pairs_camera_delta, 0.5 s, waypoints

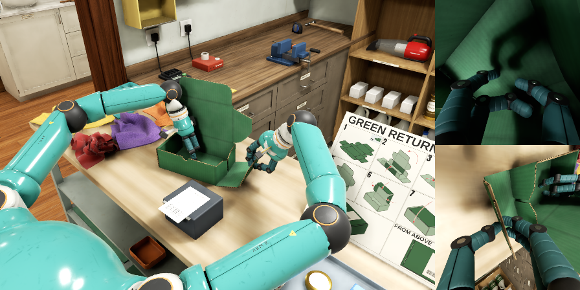R 107 49 1050, -44 43 79, -59 -80 10, 0, tips 0 -17 142, 12 -4 142, -12 1 144. L -78 35 1180, 29 85 44, -38 -32 87, 3, tips 0 21 138, 12 -20 146, -12 22 97. Base. Camera 1555, -2 -83 -55

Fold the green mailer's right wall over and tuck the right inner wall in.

R: position x=-33 y=-34 z=-4 rotation rx=-8.9 ry=+5.1 rz=-7.6 thumb thumb_x=+0 thumb_y=+20 thumb_z=-9 index index_x=+0 index_y=-11 index_z=-6 middle middle_x=+0 middle_y=-17 middle_z=-9 | L: position x=+0 y=+11 z=+8 rotation rx=+0.5 ry=-0.4 rz=+0.5 grip=+4 thumb thumb_x=+0 thumb_y=+2 thumb_z=+1 index index_x=+0 index_y=-4 index_z=+3 middle middle_x=+0 middle_y=+0 middle_z=+0 | base forward=+0 left=+0 turn_left=+0.0
